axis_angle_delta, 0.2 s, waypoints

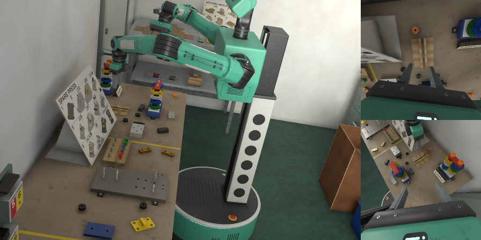R 473 -140 1102, 29 50 -82, 86 -51 0, 73. L 630 109 949, 0 0 -100, -34 -94 0, 44. Base. Camera 488 2007 1771, -9 -89 -46, -99 3 15

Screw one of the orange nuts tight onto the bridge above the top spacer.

right position: 0.0 0.0 0.0
left position: 2.4 0.1 -2.2; rotation: 0.01 0.01 1.00 9.0
base: 0.0 0.0 0.0
